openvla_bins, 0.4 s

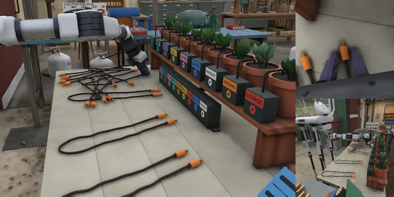R -13 -127 1370, 40 67 62, 64 28 -71, 26. Base. Camera 388, 0 -93 -36

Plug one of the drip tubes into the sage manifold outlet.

128 128 128 128 128 128 1 128 128 128
